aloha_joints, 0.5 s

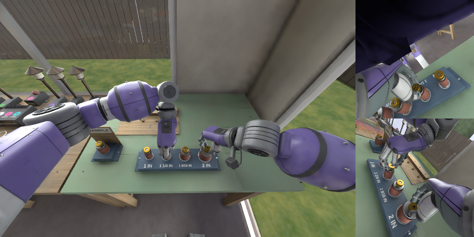R joints 58 60 -58 137 40 -65 37, 379 -119 97, 0 1 -100, 82 58 0, 18, tips 14 30 124, 24 63 125, 6 63 124, -10 43 56. L joints 90 22 -80 88 104 -105 -110, 378 49 97, -1 0 -100, 100 3 -1, 17, tips 15 -32 124, 24 -64 125, 6 -64 125, -10 -43 56. Torso joints 462. Base. Head 0 48. Camera 151 0 528, 67 0 -74, 0 -100 0
[1.570, 0.388, -1.401, 1.540, 1.819, -1.825, -1.913, 0.18, 0.015, -0.032, 0.124, 0.024, -0.064, 0.125, 0.006, -0.064, 0.125, -0.010, -0.043, 0.056, 1.016, 1.049, -1.010, 2.396, 0.698, -1.134, 0.643, 0.18, 0.014, 0.030, 0.124, 0.024, 0.063, 0.125, 0.006, 0.063, 0.124, -0.010, 0.043, 0.056, 0.462, 0.000, 0.000, 0.000, -0.001, 0.837]

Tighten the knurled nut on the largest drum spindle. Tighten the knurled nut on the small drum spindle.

[1.502, 0.564, -1.327, 1.681, 1.833, -1.527, -1.460, 0.21, 0.015, -0.029, 0.124, 0.024, -0.066, 0.125, 0.006, -0.066, 0.125, -0.010, -0.043, 0.056, 1.253, 1.098, -1.187, 2.199, 1.299, -0.906, -0.208, 0.21, 0.015, 0.030, 0.124, 0.024, 0.064, 0.125, 0.006, 0.064, 0.124, -0.010, 0.042, 0.056, 0.463, 0.000, 0.000, 0.000, -0.001, 0.837]
